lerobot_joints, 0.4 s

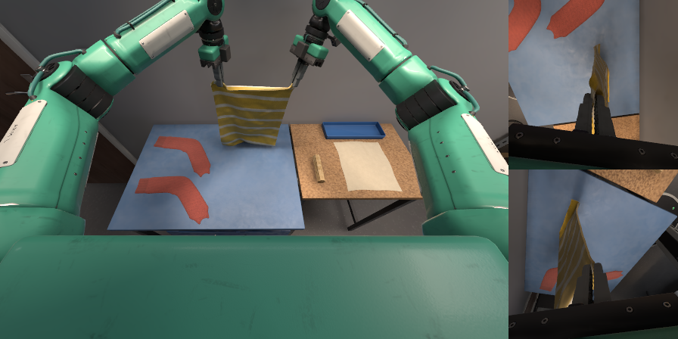R joints 84 24 -65 64 94 -105 -80, 708 -142 568, -18 28 -94, -85 -53 0, 4. L joints 89 22 -74 72 84 -104 121, 706 119 571, 1 0 -100, 95 -32 1, 5. Torso joints 726. Base. Head 0 57. Camera 128 0 908, 54 0 -84, 0 -100 0
{"right_j1.pos": 84.1, "right_j2.pos": 24.0, "right_j3.pos": -64.8, "right_j4.pos": 64.3, "right_j5.pos": 94.5, "right_j6.pos": -105.0, "right_j7.pos": -79.6, "right_grip.pos": 3, "left_j1.pos": 89.3, "left_j2.pos": 21.7, "left_j3.pos": -74.1, "left_j4.pos": 72.2, "left_j5.pos": 83.8, "left_j6.pos": -103.9, "left_j7.pos": 121.0, "left_grip.pos": 4, "t1.pos": 725.8, "forward.pos": 0.0, "left.pos": 0.0, "turn_left.pos": 0.0, "pan.pos": 0.1, "tilt.pos": 57.2}

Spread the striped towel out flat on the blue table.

{"right_j1.pos": 75.2, "right_j2.pos": 32.7, "right_j3.pos": -65.3, "right_j4.pos": 85.7, "right_j5.pos": 93.0, "right_j6.pos": -100.6, "right_j7.pos": -73.9, "right_grip.pos": 5, "left_j1.pos": 82.9, "left_j2.pos": 29.5, "left_j3.pos": -76.5, "left_j4.pos": 91.5, "left_j5.pos": 83.6, "left_j6.pos": -100.0, "left_j7.pos": 128.8, "left_grip.pos": 0, "t1.pos": 723.7, "forward.pos": -0.1, "left.pos": 0.0, "turn_left.pos": 0.0, "pan.pos": 0.0, "tilt.pos": 57.3}
